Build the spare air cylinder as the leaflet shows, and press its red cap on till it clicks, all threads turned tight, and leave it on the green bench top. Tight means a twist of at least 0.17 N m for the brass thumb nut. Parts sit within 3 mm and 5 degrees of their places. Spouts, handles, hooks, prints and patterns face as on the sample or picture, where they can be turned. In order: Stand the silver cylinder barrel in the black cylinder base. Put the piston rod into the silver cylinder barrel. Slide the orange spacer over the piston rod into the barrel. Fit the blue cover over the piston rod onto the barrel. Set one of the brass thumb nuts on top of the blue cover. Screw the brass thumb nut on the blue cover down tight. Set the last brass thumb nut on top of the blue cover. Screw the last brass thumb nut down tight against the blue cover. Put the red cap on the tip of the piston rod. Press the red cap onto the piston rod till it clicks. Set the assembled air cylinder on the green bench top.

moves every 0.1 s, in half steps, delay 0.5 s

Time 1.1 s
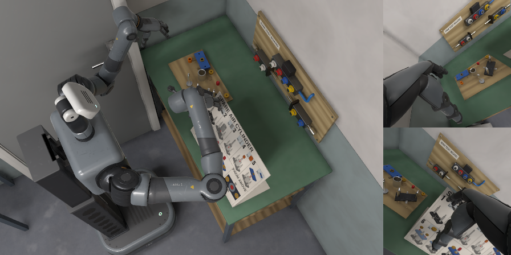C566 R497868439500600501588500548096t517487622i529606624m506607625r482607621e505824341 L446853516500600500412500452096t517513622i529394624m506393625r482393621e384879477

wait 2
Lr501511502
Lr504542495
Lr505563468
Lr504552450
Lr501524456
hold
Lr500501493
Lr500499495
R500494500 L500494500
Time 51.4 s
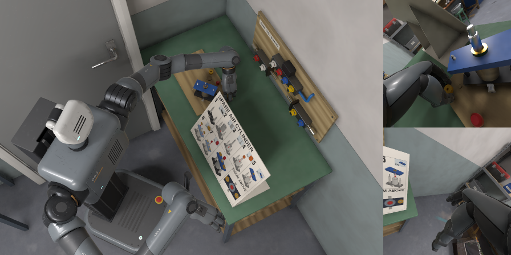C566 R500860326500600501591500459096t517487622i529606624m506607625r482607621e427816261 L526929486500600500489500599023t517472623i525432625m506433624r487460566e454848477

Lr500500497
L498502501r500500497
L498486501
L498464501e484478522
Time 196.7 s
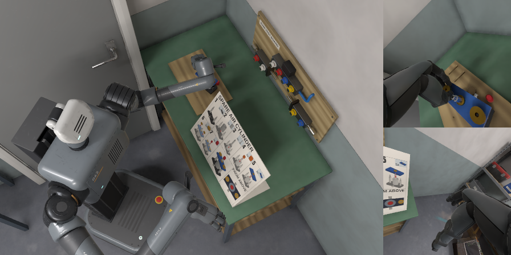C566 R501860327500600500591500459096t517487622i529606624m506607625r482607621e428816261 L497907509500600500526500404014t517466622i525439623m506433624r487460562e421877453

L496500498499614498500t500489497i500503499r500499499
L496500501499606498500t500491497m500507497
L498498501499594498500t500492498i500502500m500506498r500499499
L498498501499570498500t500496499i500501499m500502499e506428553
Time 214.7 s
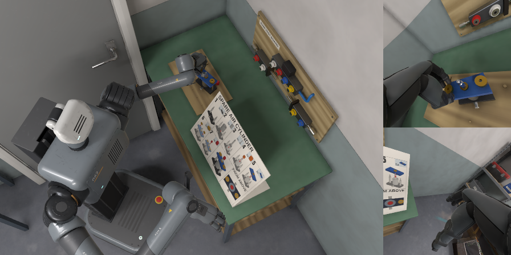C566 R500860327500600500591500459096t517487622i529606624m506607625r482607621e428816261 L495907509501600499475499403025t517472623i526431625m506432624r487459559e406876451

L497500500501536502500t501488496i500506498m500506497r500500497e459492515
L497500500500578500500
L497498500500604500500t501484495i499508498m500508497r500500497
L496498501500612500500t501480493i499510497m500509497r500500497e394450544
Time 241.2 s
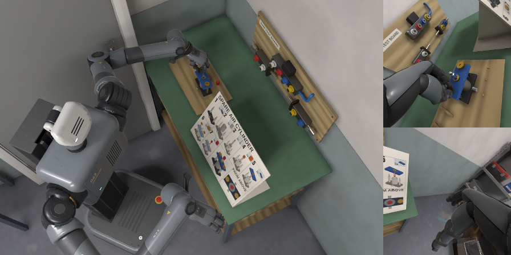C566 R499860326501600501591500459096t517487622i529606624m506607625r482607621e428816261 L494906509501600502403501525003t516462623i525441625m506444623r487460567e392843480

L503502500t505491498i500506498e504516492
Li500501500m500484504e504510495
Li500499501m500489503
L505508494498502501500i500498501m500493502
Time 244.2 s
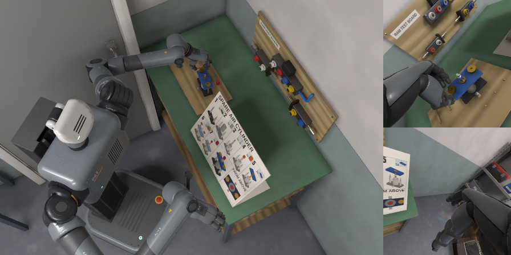C566 R500860327500600500591500459096t517487622i529606624m506607625r482607621e428816261 L495904510499600500402499482029t517476623i526430625m506430625r487460567e389850474

hold
hold
hold
hold
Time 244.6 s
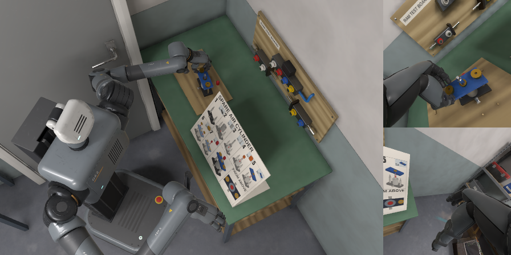C566 R501860327500600500591500459096t517487622i529606624m506607625r482607621e428816261 L496906509500600499408500461029t517476623i526430625m506430625r487460567e390857468

L501502502t500499500i500501500m500501500
L501504502t501493499i500504499m500504499r500500498
Lt500496500i500505500m500505500r500500499
Lt500497500m500505500
L500500500t499498501i500503501m500504501r500500501
Li500504500m500503500
L500500500t500497500m500500499
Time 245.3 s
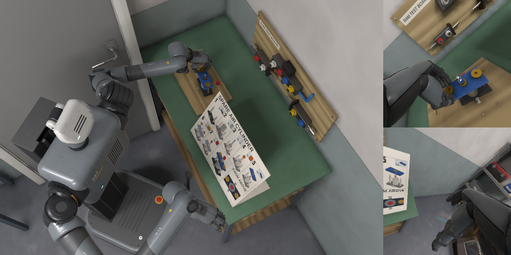C566 R500860327500600500591500459096t517487622i529606624m506607625r482607621e428816261 L497906509500600500408500461028t517476623i526431625m506431625r487460567e390857468

Lt501492498i500505499m500505498r500500499
Lt502482494i499509497m500509496r500500497
Lt502480493i499510496m500510496
Lt501489497i500506498m500506498r500500497
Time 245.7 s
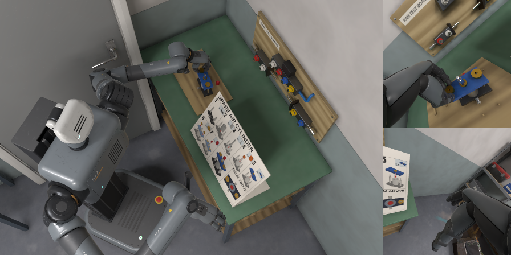C566 R501860327500600500591500459096t517487622i529606624m506607625r482607621e428816261 L497907510500600500408500461019t517471623i525435625m506436625r487460566e390857468

Lt501497499i500502500m500504499r500500497
Lt501496499i500502500r500500497
Lt501495498m500505498r500500497
Lt501494498i500502499r500500497
L497512500t501495498m500504498
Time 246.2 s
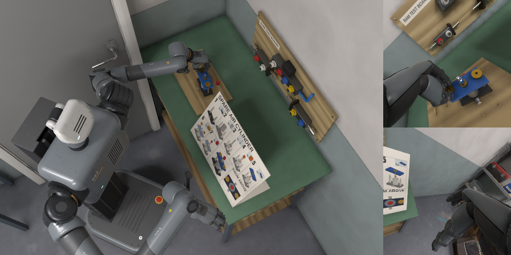C566 R500860327500600500591500459096t517487622i529606624m506607625r482607621e428816261 L497906510500600500408500461008t517464622i525440623m506439624r487460564e390857468

L498520501501498502500t501496499i500501500r500499498
L497526502t501497499
L497532502498502501500t501496499i500501500r500499498
L495536503498514501500r500499499
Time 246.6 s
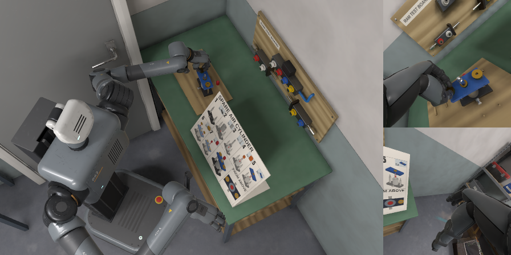C566 R500860327500600500591500459096t517487622i529606624m506607625r482607621e428816261 L497906510500600500408500461007t517464622i525441624m506439624r487460561e390857468

L495536503498526504500t501494498i500502499r500499499
L496536505498538504500t500493498i500503499m500505498r500499499
L498536504498546504500t500491497i500505498m500506497
L495536503498550504500t499487496i499507498m500508497
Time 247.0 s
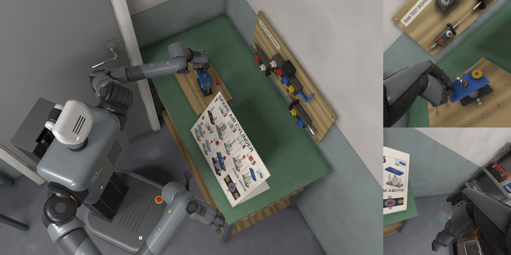C566 R500860326501600501591500459096t517487622i529606624m506607625r482607621e428816261 L497906510501600501408501461007t517464621i525441623m506439624r487459558e391858468

L495536503498550504500t498485495i499508498m500508496
L495536503500544503500t498484494i499509498m500509496
L496536501500536503500t497485495m500508496
L496536501498522504500t497487495i499508498m500507496
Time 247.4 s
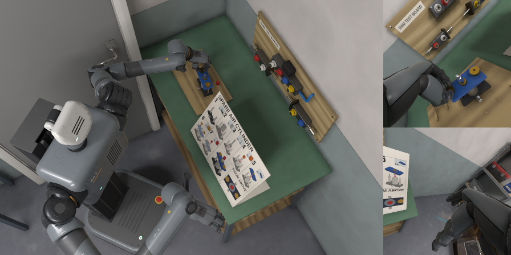C566 R500860326501600501591500459096t517487622i529606624m506607625r482607621e428816261 L497906510501600501402501478007t520464621i525440623m506440624r486458557e390853473

L496536501498510504500t496489496i499507498m500506497
Lt496491497i500506499
Lt496492498m500504498
L496536501500500503500t495493498i500505499
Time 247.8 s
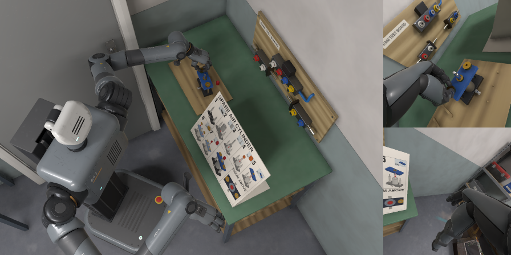C566 R500860326501600501591500459096t517487622i529606624m506607625r482607621e428816261 L496907510501600501401501512007t523463621i525439623m506441624r486457556e393845480

L497528500500490503500t495494498
L498522497498482504500t496494498i500504499m500503498
L499514498500482503500t495498500i500501500m500500499r500501502
L499506498500486503500t495506501i500495501m500494500r500501505
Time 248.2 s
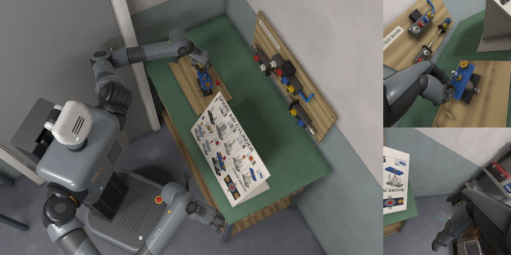C566 R500860326501600501591500459096t517487622i529606624m506607625r482607621e428816261 L496907510502600500402502521007t523463621i525439623m506441624r486457556e394844481

L499500498t496512502i501491501m500491501r500500507
L499496498500498500500t497514502i501490501m500491501r500500507e497510492
L498496501t498513502m500495501r500501505e499512491
L500496500t499505501i500498501r500502504
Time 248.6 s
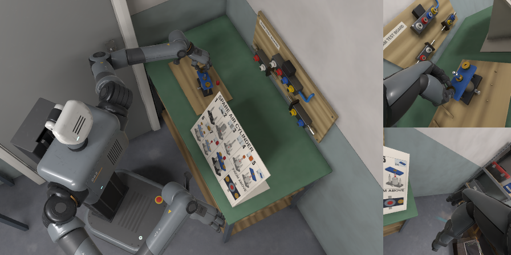C566 R500860326500600501591500459096t517487622i529606624m506607625r482607621e427816261 L497906510501600500401501512007t522464621i525440623m506440624r486457556e393844480

Lt500501500r500501502
Lt500499500
L502498499
L506480498500508500500t500499500
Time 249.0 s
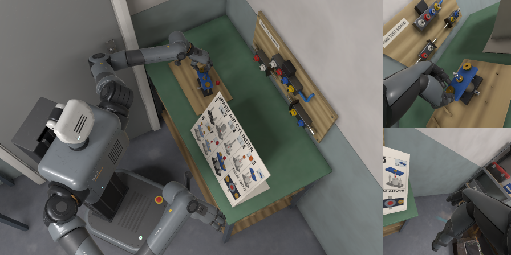C566 R501860327500600500591500459096t517487622i529606623m506607625r482607621e427816261 L496906510500600500400500507027t517474623i526431624m506431624r487458564e391845479

L510462497500518500500t500501500i500498500m500498500e513494511
L521470492500538500500e536496519
L535490487500558500500e560494528
L545498487500570500500e580490533
L547502486501572502500e591492528
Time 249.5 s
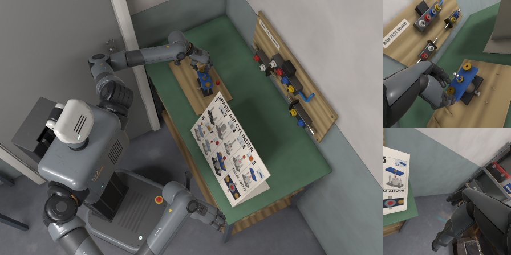C566 R501860327500600500591500459096t517487622i529606624m506607625r482607621e428816261 L496905510500600500400500507030t517477624i526430625m506430625r487460567e391846478

L546502485501574502500
L543504484500574500500
L540518486500566500500
L532534489502554499500
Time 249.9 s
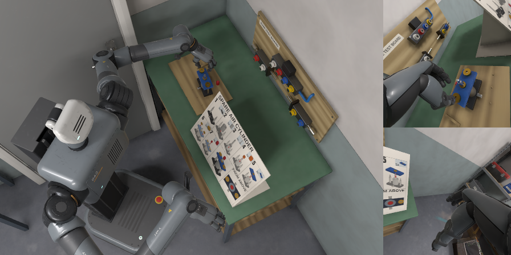C566 R500860327500600501591500459096t517487622i529606624m506607625r482607621e428816261 L501900508500600500406500534033t516478624i526428625m506429625r487460567e398844482

L518558494502532499500
L504576499500512500500
L498574501
L498558501
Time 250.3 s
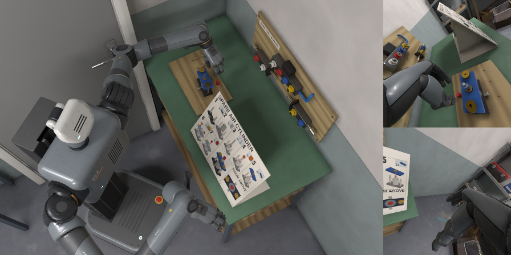C566 R501860327500600500591500459096t517487622i529606624m506607625r482607621e428816261 L510901505500600500438500579033t516478624i526428625m506428625r487460567e420842487

L498534501
hold
hold
hold
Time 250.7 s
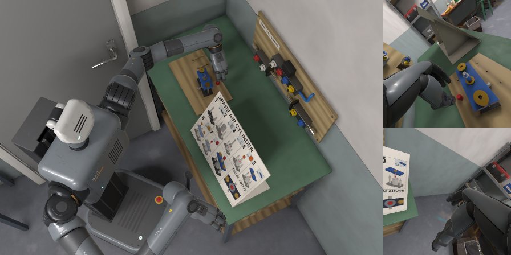C566 R501860327500600500591500459096t517487622i529606624m506607625r482607621e427816261 L515912503500600500461500592033t516478624i526428625m506428625r487460567e435845485

hold
hold
hold
L502516503
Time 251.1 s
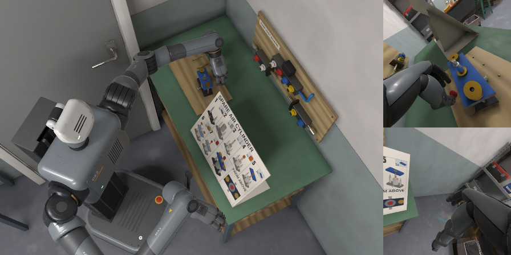C566 R501860327500600500591500459096t517487622i529606624m506607625r482607621e428816261 L515920503500600499461501592033t516478624i526428625m506428625r487460567e438848482

L503532505
L502534503
L501528502503500500500t500497500i500505500m500503500
L500516500t500491500i499510500m500509500
Lt500488500i499513500m500512500
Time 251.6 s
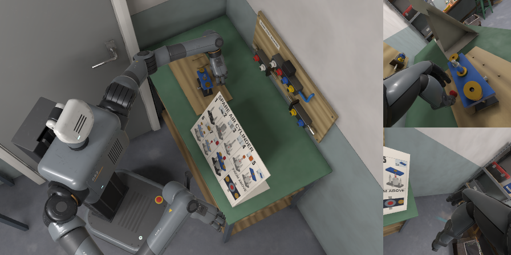C566 R501860327500600500591500459096t517487622i529606624m506607625r482607621e428816261 L515920503500600500461500592033t516478624i526428625m506428625r487460567e437848482

Lt500490500i499507499m500508500
Lt500496500i500505499m500506500
Lt501499499i500503499m500501499
Lt501495498i500505499m500503498r500500499
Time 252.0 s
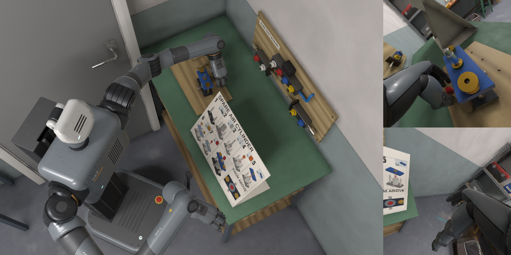C566 R501860327500600500591500459096t517487622i529606624m506607625r482607621e428816261 L516927504500600500461500592032t517477624i526429625m506429625r487460567e442849480

Lt501491497i500506499m500504498r500500497
Lt501490497m500504498
Lt500494498i500504499m500503499r500500497
Lr500500497
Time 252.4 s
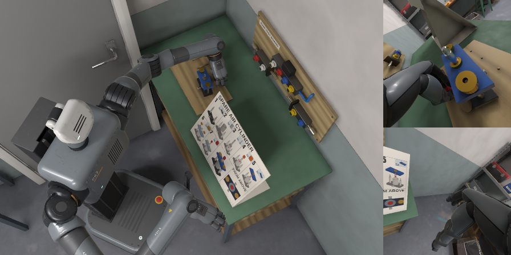C566 R500860327500600500591500459096t517487622i529606624m506607625r482607621e428816261 L516927504500600500461500592012t516468624i525440625m506439625r487460567e442850480

Lr500500497
Lr500500497
L500496500
L500480500t501494499r500499497
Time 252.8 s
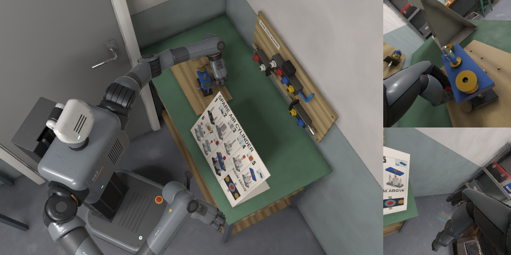C566 R501860327500600500591500459096t517487622i529606624m506607625r482607621e428816261 L516927504500600500461500592010t517467623i525441625m506440624r487460564e442850480

L500460500
L500432500e470474524
L499410498t501493498r500499499e465466530
L496396498497500500500
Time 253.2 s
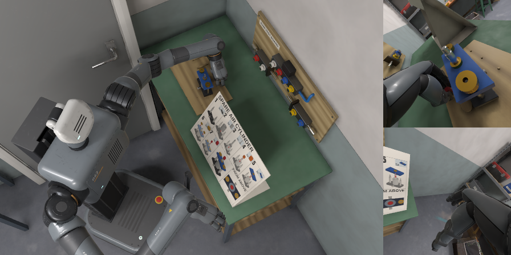C566 R501860327500600500591500459096t517487622i529606624m506607625r482607621e428816261 L516927504500600500461500592011t516468623i525442625m506440624r487460561e442850480

L485396493497498500500t501492498r500499499
L455410485498492501500t501491497i500505498m500504498
L423434479498488501500
L424468480498488501500t501490497i500506498m500505498
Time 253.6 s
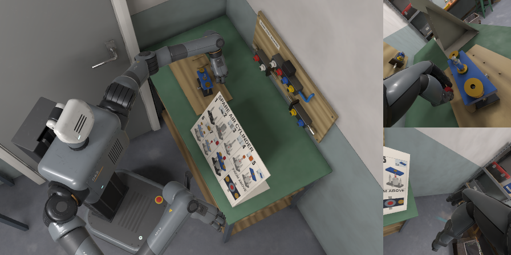C566 R501860327500600500591500459096t517487622i529606624m506607625r482607621e428816261 L516919504500600501461499592011t516468623i525442625m506440624r487459558e438847483

L448496486497492500500
L477508495498496501500
Lt501492498i500505499m500504499
Lt501493499i500504499m500503499
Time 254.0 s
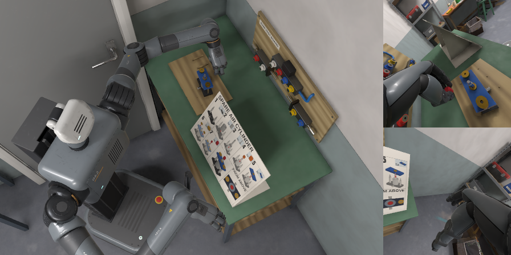C566 R501861327500600500591500459096t517487622i529606624m506607625r482607621e428816261 L511898503500600501459500591010t516467623i525442625m506440624r486458557e426840488

hold
hold
hold
hold
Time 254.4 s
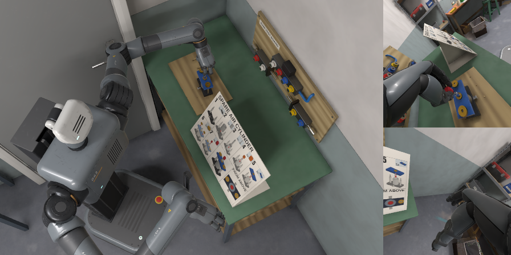C566 R500860327500600500591500459096t517487622i529606624m506607625r482607621e428816261 L499894500500600500453500588010t516467623i525442625m506440624r486457557e411840488

hold
hold
L497508500
L494516499
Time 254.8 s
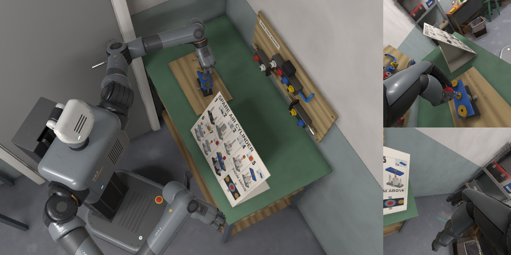C566 R500860327500600500591500459096t517487622i529606624m506607625r482607621e428816261 L500894500500600500453500588010t516468624i524442625m506440625r486457557e411840488

L494518499
L497516500
L500514500
L500512500
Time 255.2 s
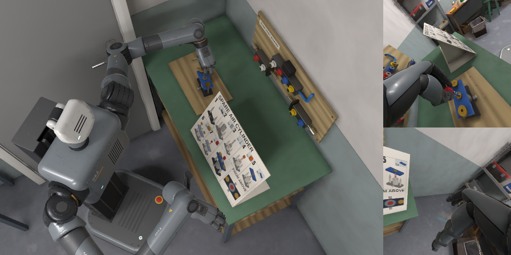C566 R501860327500600500591500459096t517487622i529606624m506607625r482607621e428816261 L500894500499600500453500588010t516468624i524442625m506440625r486457557e411840488

hold
L500502500
hold
hold
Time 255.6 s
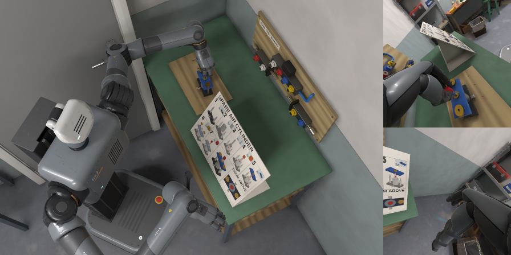C566 R500860327500600500591500459096t517487622i529606624m506607625r482607621e428816261 L499898500500600500453500588010t516468624i524442625m506440624r486457557e411841487

Lt501496499i500502499m500502499
Lt500499500i500501500m500501500
Lt500501500i500499500m500499500
Lt500502500i500498500m500498500
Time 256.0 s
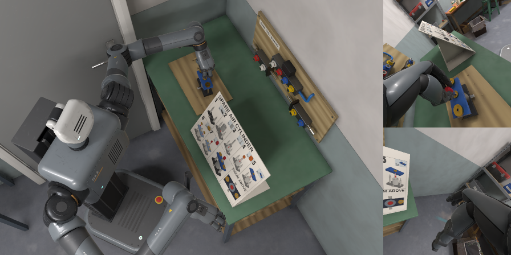C566 R500860327500600500591500459096t517487622i529606624m506607625r482607621e428816261 L499899500500600500453500588010t516468624i524442625m506440624r486457557e411842487

Lt500502500i500497500m500497500
Lt500503500i500497500m500497500
Lt500504500i501493500m500494500r500501504
Lm500496500r500501505
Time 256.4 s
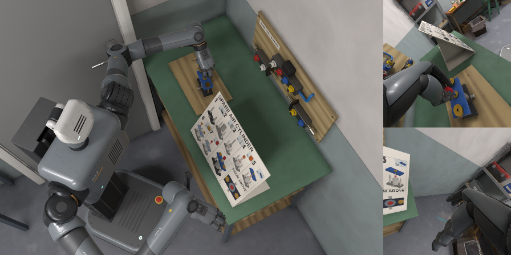C566 R500860327500600500591500459096t517487622i529606624m506607625r482607621e428816261 L499899500500600500453500588011t516468624i525441625m506440624r486457557e411842487

Lt501502500r500501505
Lr500501505
Lr500501505
hold
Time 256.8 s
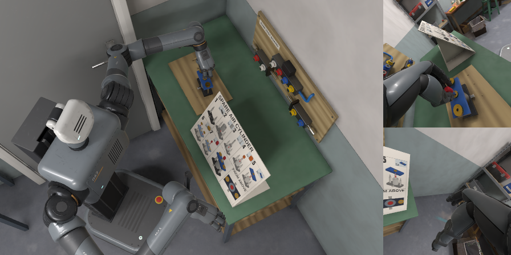C566 R501860327500600500591500459096t517487622i529606624m506607625r482607621e428816261 L499899500499600500453500588016t516471624i525438625m506437625r486457557e411842487

hold
hold
L500490500
L500480500
